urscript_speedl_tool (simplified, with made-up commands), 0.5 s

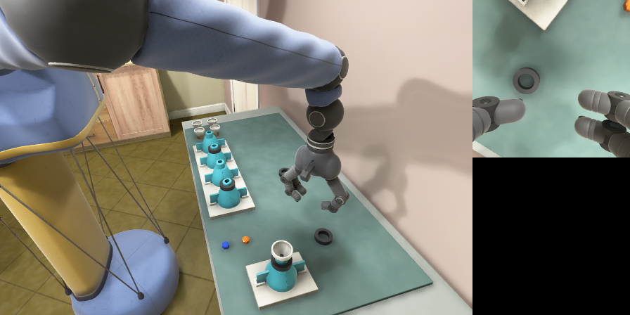R 173 530 531, 0 100 1, -77 -1 63, 50, tips 0 -37 161, 15 36 162, -15 36 162. Base. Camera 668, -3 58 82, 100 6 0

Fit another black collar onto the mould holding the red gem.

speedl(in_tool([-0.012, -0.079, 0.142, -0.01, 0.00, -0.10]), a=5)
rq_move(170)
set_thumb([0.000, 0.000, 0.000])
set_index([0.000, 0.000, 0.000])
set_middle([0.000, 0.000, 0.000])
set_base([0.000, 0.000, 0.000])
